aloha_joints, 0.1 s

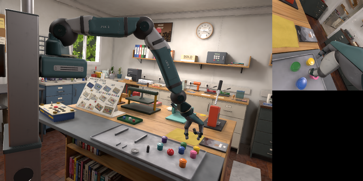R joints 30 75 77 -8 0, 627 -313 92, -1 1 -100, 86 -50 -2, 28, tips 15 17 124, 15 76 126, 7 43 74. Torso joints 860. Base. Camera -138 -836 452, 58 80 -16, 82 -57 9
[0.527, 1.304, 1.349, -0.142, -0.001, 0.29, 0.015, 0.017, 0.124, 0.015, 0.076, 0.126, 0.007, 0.043, 0.074, 0.860, 0.000, 0.000, 0.000]

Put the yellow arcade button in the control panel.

[0.547, 1.389, 1.219, -0.109, -0.005, 0.29, 0.016, 0.017, 0.124, 0.015, 0.076, 0.125, 0.007, 0.043, 0.074, 0.860, 0.000, 0.000, 0.000]
